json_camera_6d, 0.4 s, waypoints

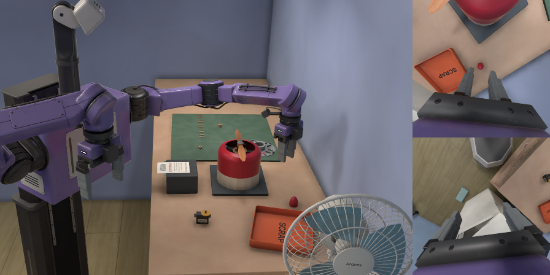R -250 112 1229, -3 89 46, 57 -36 74, 94. L 267 60 1713, -2 89 45, 71 -30 63, 35. Base. Camera 1803, 3 -89 -45
{"right": {"position": [-0.250, 0.112, 1.229], "rotation": [-0.818, -0.282, 0.501, 0.574, -0.358, 0.736], "gripper": 0.094}, "left": {"position": [0.267, 0.060, 1.713], "rotation": [-0.700, -0.333, 0.631, 0.713, -0.302, 0.633], "gripper": 0.035}, "base": [0.000, 0.000, 0.000]}

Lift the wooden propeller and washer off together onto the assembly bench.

{"right": {"position": [-0.250, 0.111, 1.229], "rotation": [-0.818, -0.281, 0.501, 0.574, -0.358, 0.737], "gripper": 0.094}, "left": {"position": [0.156, -0.001, 1.780], "rotation": [-0.207, -0.453, 0.867, 0.978, -0.069, 0.198], "gripper": 0.035}, "base": [0.000, 0.000, 0.000]}
